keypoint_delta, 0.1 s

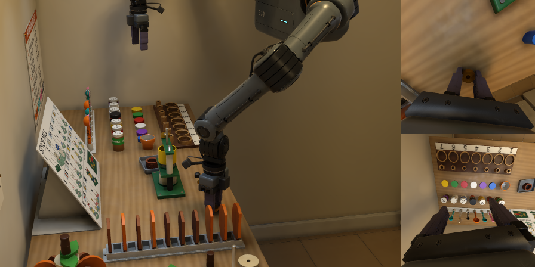R -234 524 2088, 0 100 0, 41 0 -91, 94. L 47 854 1407, 0 100 0, 53 0 85, 28. Base. Camera 868, 0 40 92, 100 -1 0

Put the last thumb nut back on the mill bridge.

R500500500 L500475500483501476514501523
